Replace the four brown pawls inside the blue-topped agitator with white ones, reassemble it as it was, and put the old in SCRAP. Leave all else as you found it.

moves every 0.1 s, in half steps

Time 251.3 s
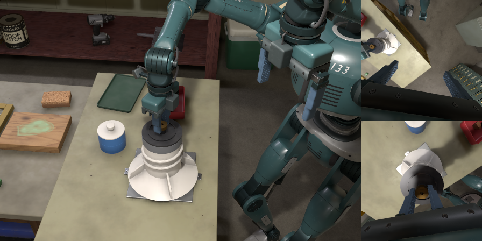C543 R489700458499600500558500582030e511635529 L549620395500600501552501415110e612601414

R501500498501614498500
R501500498501614498500
R501500498500608500500
R501500498500568500500
hold
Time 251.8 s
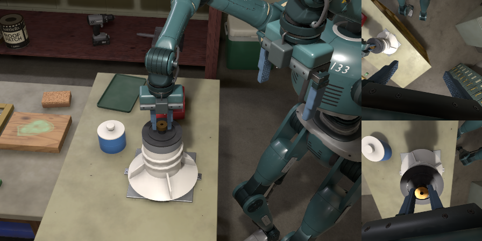C543 R489700458499600500600501505030e514631527 L549620395500600501552501415110e612601414

R500498497500504500500
hold
R500498497498500499510
hold
hold
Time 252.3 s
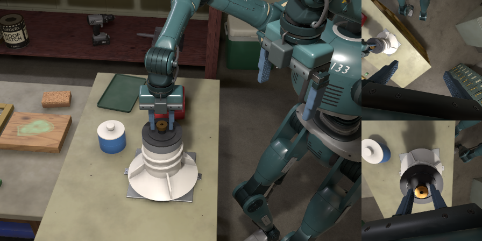C543 R489700458500600500600500502040e514631527 L549620395500600501552501415110e612601414

hold
R499500502500492500500
R499500502500454500500
R500502500500412500500
R500502500500390500500e492514504
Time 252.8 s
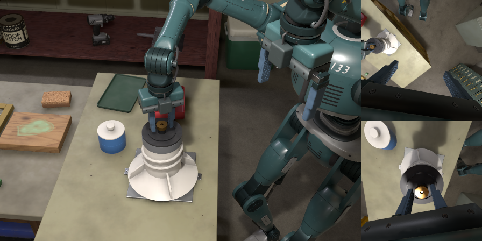C543 R489700458500600500590500543040e513633528 L549620395500600501552501415110e612601414

R500500500500386500500
R500498500499386502500
R500502500499386502500
R500502503500386500500
R500500500500384500500
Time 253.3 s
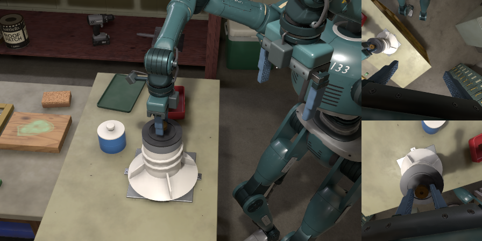C543 R489700458500600500509500600040e510637529 L549620395500600501552501415110e612601414

R500498500499384502500
R500500500499386502500e495512504
R500500500500384500500
R500502500500384500500
R500502500498384499500
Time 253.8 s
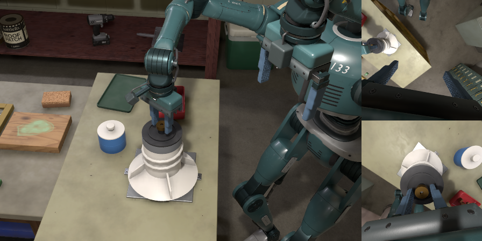C543 R489700458499600500419499559040e509641530 L549620395500600501552501415110e612601414

R500500500500386500500
R500500500500386500500e497510500
R500500500499384502500
R500500500497386500500
R500500500498386499500
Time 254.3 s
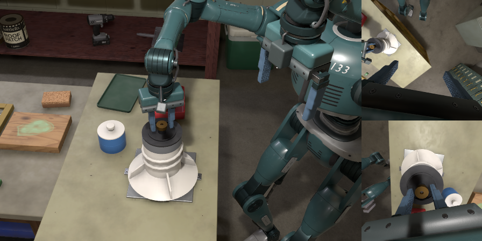C543 R489700458500600500408499461040e507645531 L549620395500600501552501415110e612601414

R500500500500386500500e498506499
R500500500500384500500
R500500500499384502500
R500502500500386500500
R500500500500384500500
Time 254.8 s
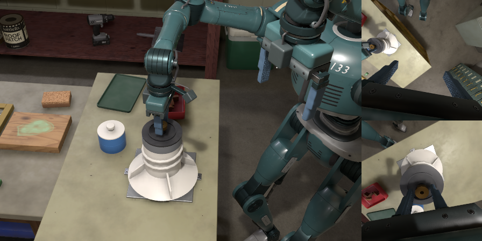C543 R489700458500600500486500401040e507648531 L549620395500600501552501415110e612601414

R500500500500384500500
R502500501498386499500e499506502
R502500501498386499500
R500500500499384502500
R500500500499392502500
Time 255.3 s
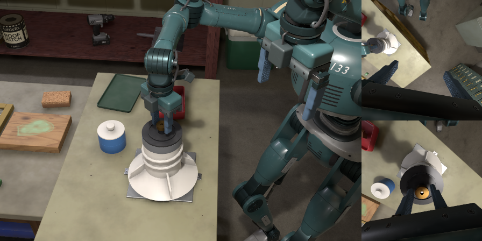C543 R489700458499600500578500437040e506650531 L549620395500600501552501415110e612601414

R500500500500430500500
R500500500500472500500
hold
R500500500500500500460
hold
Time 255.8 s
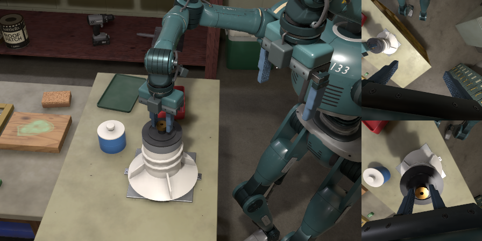C543 R489700458500600500589500455031e506651531 L549620395500600501552501415110e612601414

hold
hold
hold
hold
R500500500500546500500
R500500500500592500500e501488498
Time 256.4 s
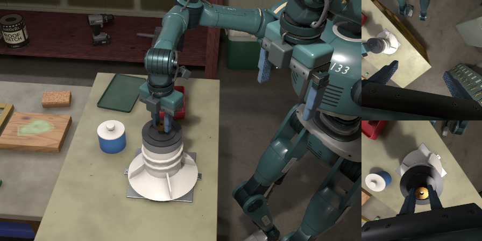C543 R489700458500600500578500437028e506651531 L549620395500600501552501415110e612601414

R498500499500614500500
R498500499501614498500
R497500500501616498500
R497500500503616500500
R499500502503616500500e504484498
